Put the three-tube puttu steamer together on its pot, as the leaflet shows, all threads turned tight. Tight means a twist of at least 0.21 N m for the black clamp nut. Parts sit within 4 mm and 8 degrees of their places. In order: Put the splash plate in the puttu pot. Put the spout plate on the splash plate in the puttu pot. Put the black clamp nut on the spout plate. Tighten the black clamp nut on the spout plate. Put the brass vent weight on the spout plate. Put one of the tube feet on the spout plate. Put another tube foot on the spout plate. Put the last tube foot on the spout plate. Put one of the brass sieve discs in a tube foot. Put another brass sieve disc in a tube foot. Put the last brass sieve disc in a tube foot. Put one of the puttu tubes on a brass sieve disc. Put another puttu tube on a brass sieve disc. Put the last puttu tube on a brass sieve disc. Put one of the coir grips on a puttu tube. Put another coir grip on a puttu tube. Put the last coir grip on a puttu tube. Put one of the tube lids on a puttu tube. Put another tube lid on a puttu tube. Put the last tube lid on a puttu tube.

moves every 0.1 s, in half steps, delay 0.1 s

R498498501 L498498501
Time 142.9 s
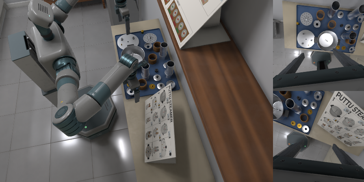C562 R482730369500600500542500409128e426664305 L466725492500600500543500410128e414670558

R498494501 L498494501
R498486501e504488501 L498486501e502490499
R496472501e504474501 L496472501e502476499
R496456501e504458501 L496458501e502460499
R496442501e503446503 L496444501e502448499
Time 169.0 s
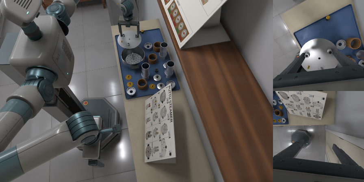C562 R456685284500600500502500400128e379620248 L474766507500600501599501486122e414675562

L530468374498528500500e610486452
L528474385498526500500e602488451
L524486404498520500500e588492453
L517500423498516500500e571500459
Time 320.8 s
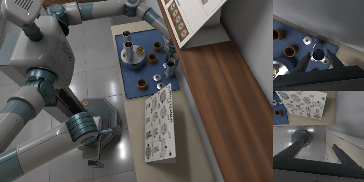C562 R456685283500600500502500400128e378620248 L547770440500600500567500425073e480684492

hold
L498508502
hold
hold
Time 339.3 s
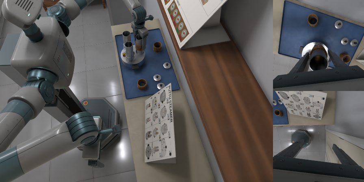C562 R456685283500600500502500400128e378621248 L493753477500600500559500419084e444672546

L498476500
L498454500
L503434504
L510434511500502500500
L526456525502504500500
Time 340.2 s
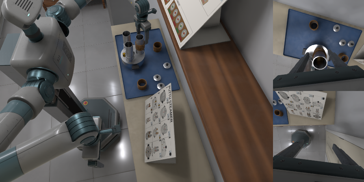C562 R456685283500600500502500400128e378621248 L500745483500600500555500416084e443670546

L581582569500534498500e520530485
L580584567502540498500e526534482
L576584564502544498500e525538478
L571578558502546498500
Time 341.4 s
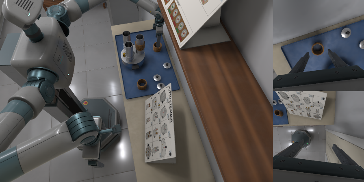C562 R456685283500600500502500400128e378621248 L528778506499600500501500400084e453685537

L500522502500502498500
hold
hold
hold
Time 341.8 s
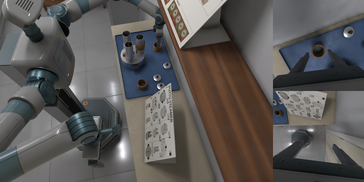C562 R456685283500600500502500400128e378621248 L528782506500600500499500400084e453687537

hold
L498524500
L498546500
L498562500502500500500
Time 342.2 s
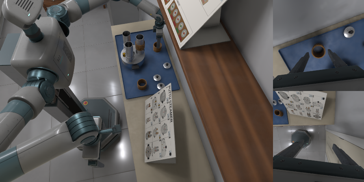C562 R456685283500600500502500400128e378621248 L528783506500600500499500400084e453687537

L498560500
L498546500
L496532501
L496516501
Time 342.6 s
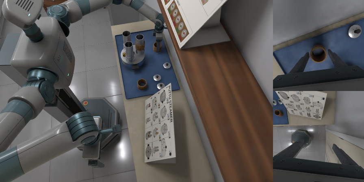C562 R456685283500600500502500400128e378621248 L528793506500600500499500400084e455693534

hold
hold
hold
L498500500500500500471
hold
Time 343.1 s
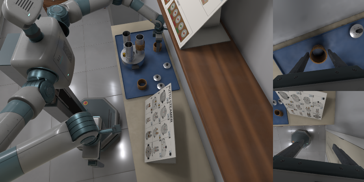C562 R456685283500600500502500400128e378621248 L528794506500600500499500400084e454693534

hold
L498498500
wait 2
L494476501
L488450502498502498500
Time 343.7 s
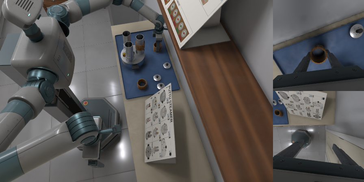C562 R456685283500600500502500400128e378621248 L528794506500600501499501400067e455693534

L468420503498506498500e475452536
L448398501498510500500
L427386500498512500500
L417378496498514502500
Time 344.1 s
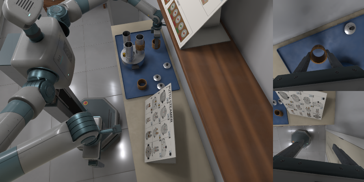C562 R456685283500600500502500400128e378621248 L524782506501600500496500400067e451687539

L410376493500516502500
L408374491500516502500
L407374487500516502500
L409374485498518502500
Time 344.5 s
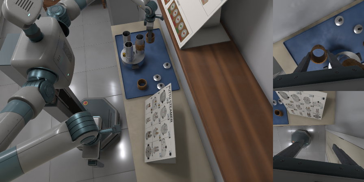C562 R456685283500600500502500400128e378621248 L511763505501600500488500401067e440678548

L410374479498518502500e450450529
L410374477500518502500
L411374472500518502500
L413376468501518504500
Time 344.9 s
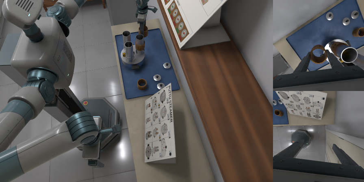C562 R456685284500600500502500400128e378621248 L495741501502600500478500403067e428669555

L411384460499518504500
L409396455500518502500
L406418449500520502500
L405440445500520502500e490472501
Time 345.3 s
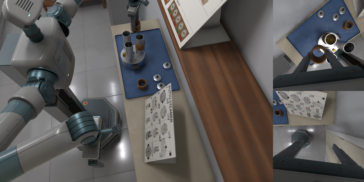C562 R456685283500600500502500400128e378621248 L482725495501600500468500405067e424664557

L416466448500518502500
L431488453498514502500
L453508466498510502500
L471522478
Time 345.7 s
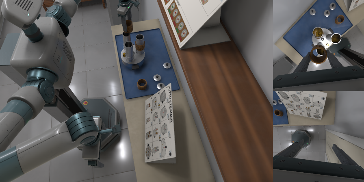C562 R456685283500600500502500400128e379621248 L471721488501600500461500408067e423661557

L484524490
L492522497
L496512499
hold
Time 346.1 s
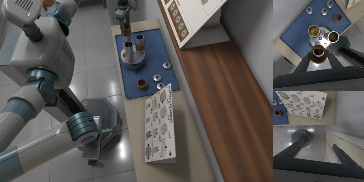C562 R456685283500600500502500400128e379621248 L469725486500600499459499409067e423663557

hold
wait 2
L498502500
L496506501502502500500
L496510501
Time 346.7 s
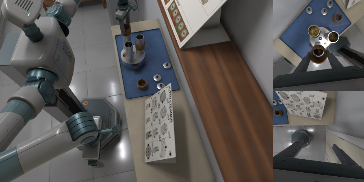C562 R456685283500600500502500400128e379621248 L469725486500600499459500409067e423663557

L496512501
L498512500500500500500
L498512500
L498512500
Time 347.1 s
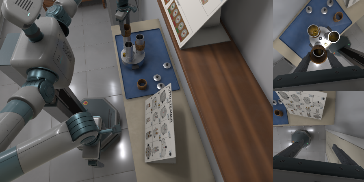C562 R456685283500600500502500400128e379621248 L469727486500600500459500409067e424664557

L498512500
hold
hold
hold
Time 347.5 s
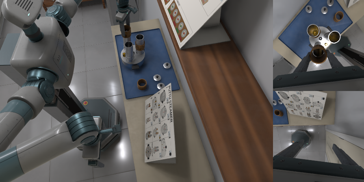C562 R456685283500600500502500400128e379621248 L469729486500600500459500409067e424665557

hold
L496526501
L496556501500498500500
L496588501e506530499
L498600500e504532501
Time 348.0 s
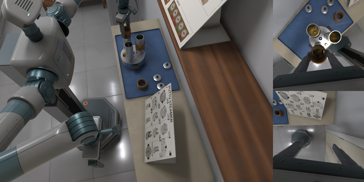C562 R456685283500600500502500400128e379621248 L469734486500600500459500409067e424667557

L498596500
L496582501
L496560501
L496544501
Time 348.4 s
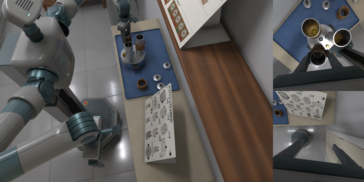C562 R456685283500600500502500400128e378621248 L469749486500600500460500409067e425672557

L498526500
hold
hold
hold
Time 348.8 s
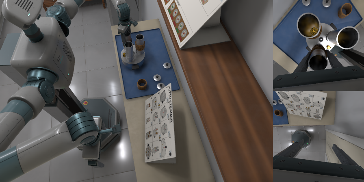C562 R456685283500600500502500400128e378621248 L469753486500600500460500409067e425674557

L496500501500500500517
hold
hold
hold
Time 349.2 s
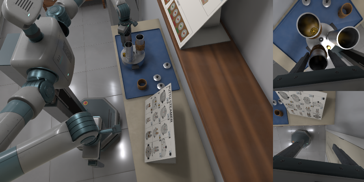C562 R456685283500600500502500400128e379621248 L469754486500600500460500409084e425674557

L498498500
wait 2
L498472500
L498442500
L498404500
L500380498
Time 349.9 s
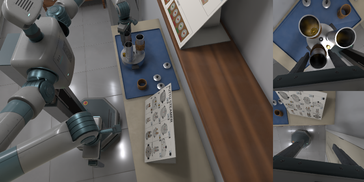C562 R456685283500600500502500400128e379621248 L469749486500600500460500409084e425673557

L501382492e505452495
L503398481e518452487
L516432455e548456471
L526462426
